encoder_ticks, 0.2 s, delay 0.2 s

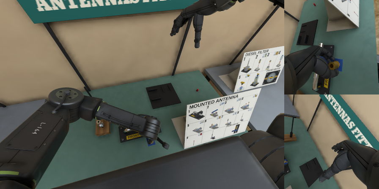R joints 141 71 -110 120 -77 72 -154, 440 -243 518, 0 1 -100, 91 42 0, 81, tips 13 -10 103, 18 89 104, 3 90 105, -11 90 102, -24 88 86. L joints 70 -1 -114 111 50 -73 77, 241 -98 111, -30 30 -91, -64 65 42, 29, tips 12 -18 104, 20 -60 105, 5 -60 105, -8 -34 55, -18 -33 50. Torso joints 910. Base. Head -14 55. Camera 124 -20 709, 56 -14 -82, -24 -97 0
3650,2850,792,3412,1170,2868,292,81,13,-10,103,18,89,104,3,90,105,-11,90,102,-24,88,86,2844,2039,748,3312,2613,1213,2929,29,12,-18,104,20,-60,105,5,-60,105,-8,-34,55,-18,-33,50,910,0,0,2048,1890,2673

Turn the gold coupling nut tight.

3650,2851,791,3412,1169,2868,292,81,13,-10,103,18,89,104,3,90,105,-11,90,102,-24,88,86,2883,1996,706,3320,2657,1129,3544,29,13,-18,104,20,-60,105,5,-59,105,-8,-34,55,-18,-33,50,911,0,0,2048,1890,2673
